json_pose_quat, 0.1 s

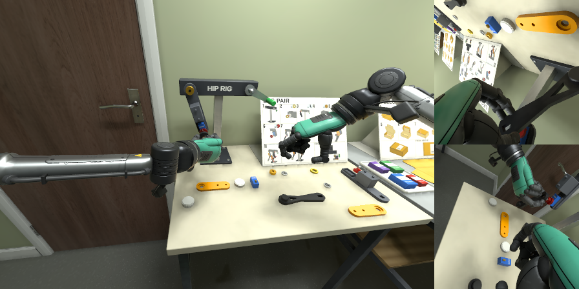R 514 -295 176, 1 0 -100, 37 93 0, 30, tips 16 16 107, 16 78 107, 6 43 74, -10 40 66, -21 39 60. L 659 -53 174, 100 -1 2, 0 90 44, 24, tips 15 -25 124, 23 -64 125, 5 -65 125, -10 -43 55, -22 -42 51. Base. Camera 212 -15 406, 86 -16 -48, -16 -99 4
{"right": {"position": [0.514, -0.295, 0.176], "rotation": [0.006, 0.188, 0.982, 0.000], "gripper": 0.030, "thumb": [0.016, 0.016, 0.107], "index": [0.016, 0.078, 0.107], "middle": [0.006, 0.043, 0.074], "ring": [-0.010, 0.040, 0.066], "little": [-0.021, 0.039, 0.060]}, "left": {"position": [0.659, -0.053, 0.174], "rotation": [0.695, 0.161, 0.683, 0.155], "gripper": 0.024, "thumb": [0.015, -0.025, 0.124], "index": [0.023, -0.064, 0.125], "middle": [0.005, -0.065, 0.125], "ring": [-0.010, -0.043, 0.055], "little": [-0.022, -0.042, 0.051]}, "base": [0.000, 0.000, 0.000]}

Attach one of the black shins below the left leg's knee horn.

{"left": {"position": [0.661, -0.053, 0.174], "gripper": 0.009, "thumb": [0.018, -0.056, 0.113], "index": [0.022, -0.048, 0.120], "middle": [0.005, -0.051, 0.119], "ring": [-0.010, -0.043, 0.056]}}
